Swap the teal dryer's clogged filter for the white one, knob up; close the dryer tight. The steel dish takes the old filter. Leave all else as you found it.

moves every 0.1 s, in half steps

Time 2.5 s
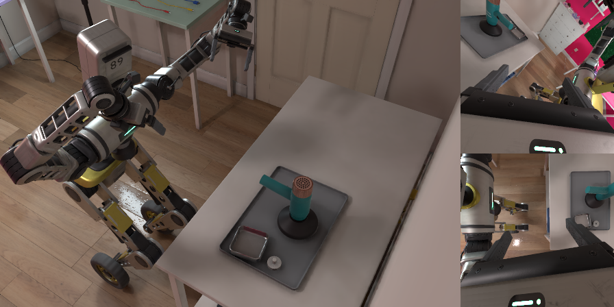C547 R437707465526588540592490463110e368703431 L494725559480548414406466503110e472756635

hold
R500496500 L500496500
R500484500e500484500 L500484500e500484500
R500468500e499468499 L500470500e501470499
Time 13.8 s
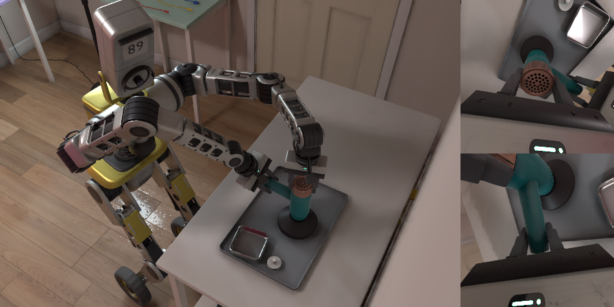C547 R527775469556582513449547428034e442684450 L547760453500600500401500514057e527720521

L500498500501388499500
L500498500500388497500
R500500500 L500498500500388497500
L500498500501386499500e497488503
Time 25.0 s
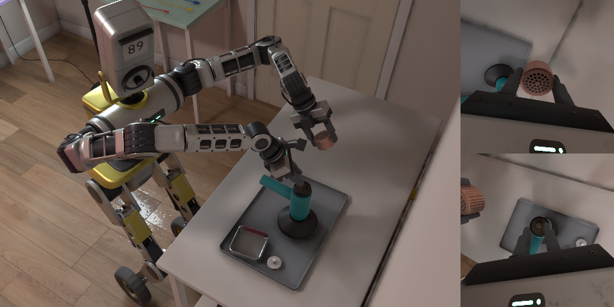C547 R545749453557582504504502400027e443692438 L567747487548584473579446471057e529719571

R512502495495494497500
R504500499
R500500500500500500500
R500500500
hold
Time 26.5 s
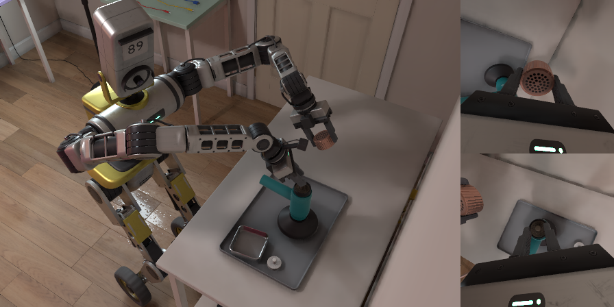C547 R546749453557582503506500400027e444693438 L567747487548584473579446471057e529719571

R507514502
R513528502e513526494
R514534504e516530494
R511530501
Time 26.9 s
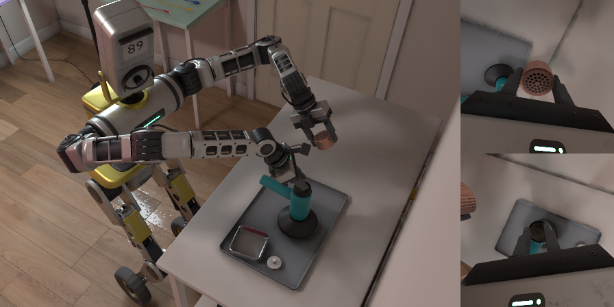C547 R548755453557582504506500400027e446697438 L567747487548584473579446471057e529719571

R507518502
hold
hold
R500500500500500500481
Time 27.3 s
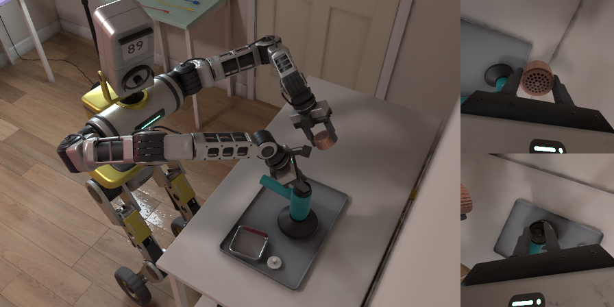C547 R549756454557582503506500400027e447699438 L567747487548584473579446471057e529719571

hold
hold
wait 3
R500482500500500500490
R496466498
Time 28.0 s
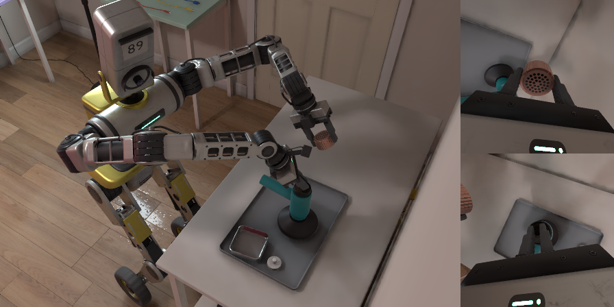C547 R549756454557582503506500400012e447698438 L567747487548584473579446471057e529719571

R481454490
R463456479500502500500
R440476465500506500500
R421506456500508500500
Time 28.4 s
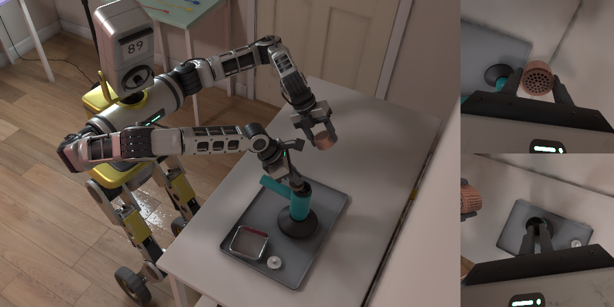C547 R541747449558582502504500400011e440690434 L567747488548584473579446471057e529719571

R416536454500508500500
R426558459500508503500
R437576465500510503500
R445584468500510500500e484500482
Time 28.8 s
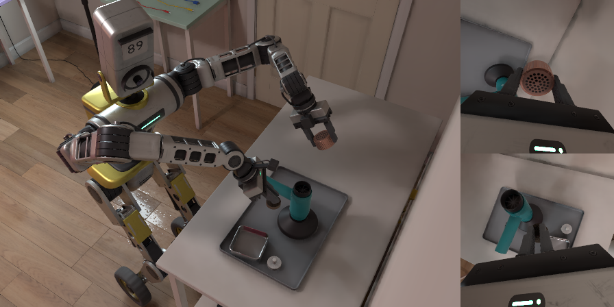C547 R525758440557582498497500400011e429684428 L567747487548584473579446471057e529719571

R448588471500508500500e490516474
R449590473501508501500e496524471
R452590473500510503500e499532466
R458586476499508501500e497548452
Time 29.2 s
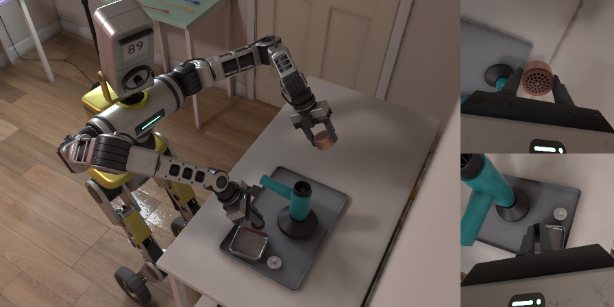C547 R514777435557582495491500400011e428688421 L567747488548584473579446471057e529719571

R468568483499506499500e495556449
R481546488e491550457
R492522494500502500500e493536471
R497508497500502500500e494518484
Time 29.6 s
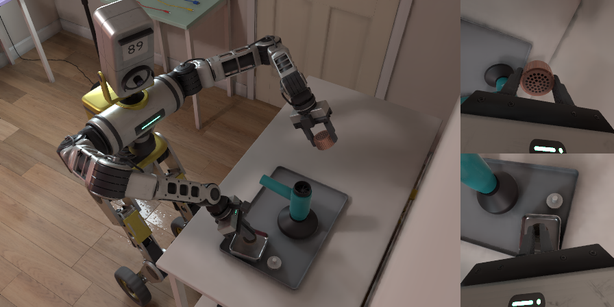C547 R509788432557582493488500401011e426698412 L567747487548584473579446471057e529719571

Re498508494
hold
hold
hold
R500516500e499520487
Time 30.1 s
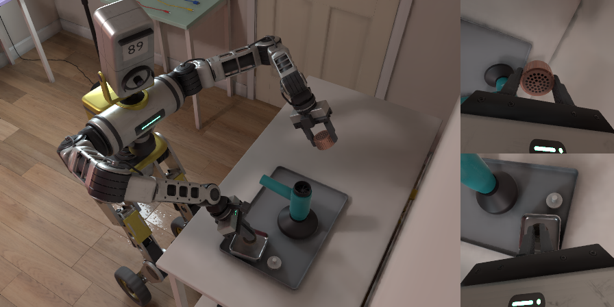C547 R509788432557582492487500401011e426699411 L567747487548584473579446471057e529719571

R501532501e501544477
R500540500e500556473
R500536500501500499521e499552477
R500522500e499534487
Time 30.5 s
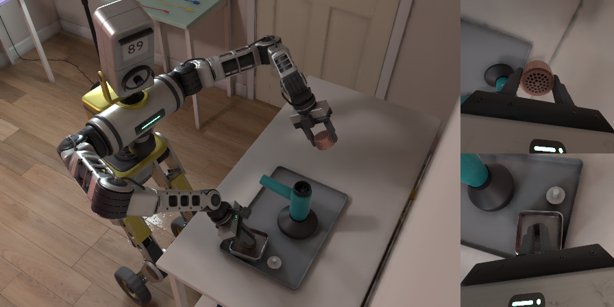C547 R509795432557582493487500401023e426709407 L567747487548584473579446471057e529719571

Re499512496
R500500500500500500500
hold
hold
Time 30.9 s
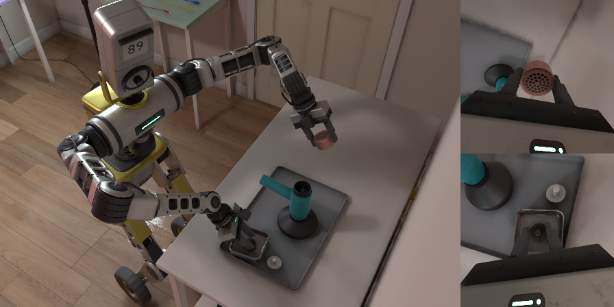C547 R509797432557582493487500401032e426711406 L567747488548584473579446471057e529719571

R503484497500502500500e493500495
R509468492500504500503e488500492
R523460474500506500500e493492498
R542464457500506500500
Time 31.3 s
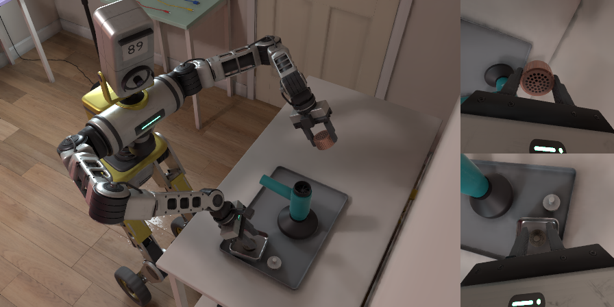C547 R513790428557582491484500401035e425710405 L567747487548584473579446471057e529719571

R556480445500506500500
R556502442500506500500
R544512453
R529510469499504501500
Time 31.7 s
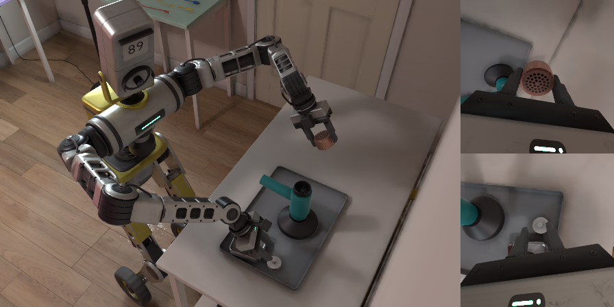C547 R523790417556582489481500402035e429714407 L567747487548584473579446471057e529719571

R514504485
R506502495
hold
hold
hold
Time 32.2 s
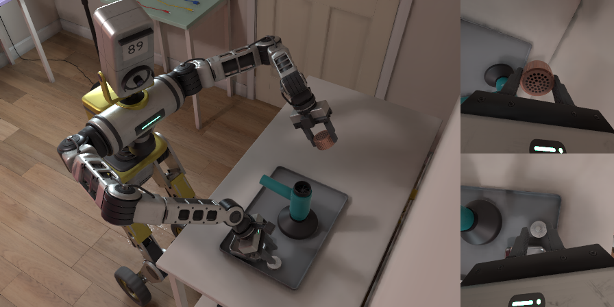C547 R524791416556582488480500402035e430715408 L567747487548584473579446471057e529719571

hold
hold
R506512500
R510526499501500499500
R513534499 L500500500
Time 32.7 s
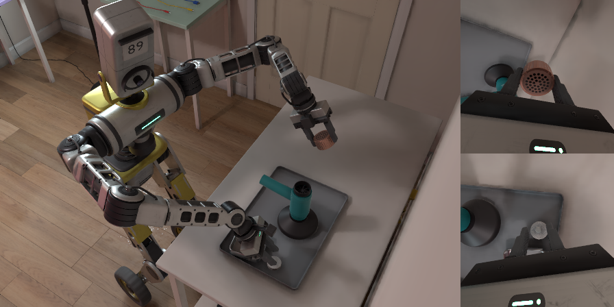C547 R526794416556582489480500402035e431717408 L567747488548584473579446471057e529719571

R513530497
R507518499
hold
R500500500499500499500
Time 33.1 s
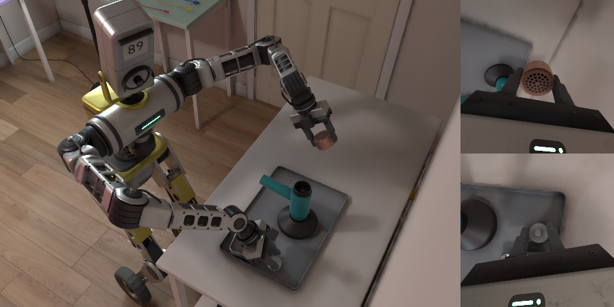C547 R527798416556582489480500402035e433721409 L567747488548584473579446471057e529719571

R500500500499500499472
hold
hold
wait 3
R500478500
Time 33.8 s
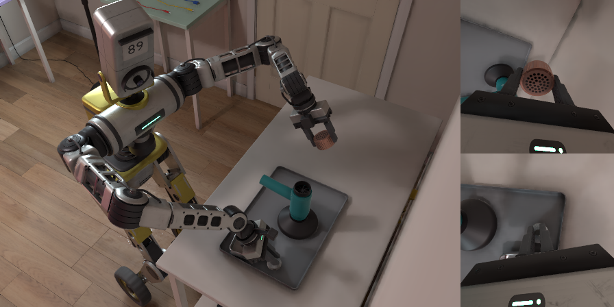C547 R527798416557582488480500402011e433720409 L567747488548584473579446471057e529719571

R501454501501502501500e494468502
R506426510501498501500
R511410522500494500500
R519402534499490501500
